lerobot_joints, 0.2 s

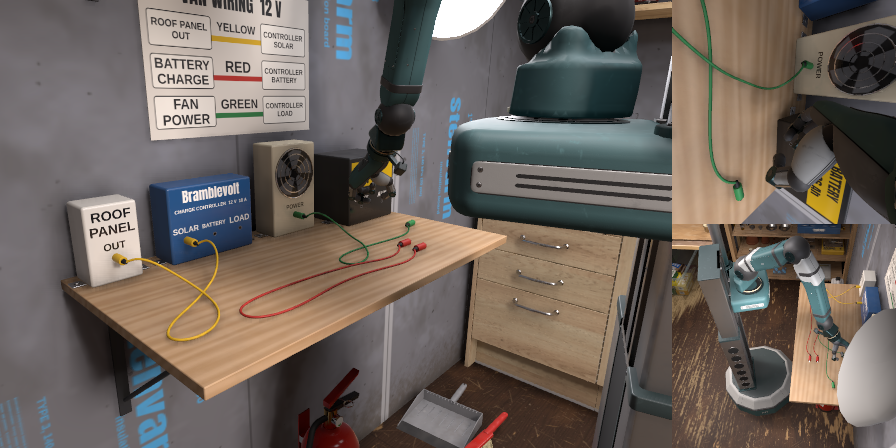R joints 43 47 114 -20 -69, 444 -389 77, -14 -63 -76, 94 14 -29, 14, tips 17 27 106, 17 67 107, 7 43 74. Torso joints 786. Base. Camera 32 614 322, 44 -85 -27, -89 -46 1
{"j1.pos": 42.6, "j2.pos": 47.2, "j3.pos": 114.3, "j4.pos": -19.6, "j5.pos": -68.7, "grip.pos": 14, "thumb_x.pos": 17.5, "thumb_y.pos": 26.7, "thumb_z.pos": 106.0, "index_x.pos": 17.4, "index_y.pos": 67.2, "index_z.pos": 107.5, "middle_x.pos": 6.6, "middle_y.pos": 43.2, "middle_z.pos": 74.0, "t1.pos": 785.8, "forward.pos": 0.0, "left.pos": 0.0, "turn_left.pos": 0.0}

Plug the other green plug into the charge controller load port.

{"j1.pos": 47.2, "j2.pos": 49.4, "j3.pos": 114.8, "j4.pos": -26.9, "j5.pos": -57.8, "grip.pos": 14, "thumb_x.pos": 17.4, "thumb_y.pos": 26.8, "thumb_z.pos": 106.0, "index_x.pos": 16.7, "index_y.pos": 66.8, "index_z.pos": 107.5, "middle_x.pos": 6.6, "middle_y.pos": 43.2, "middle_z.pos": 74.2, "t1.pos": 785.8, "forward.pos": 0.0, "left.pos": 0.0, "turn_left.pos": 0.0}
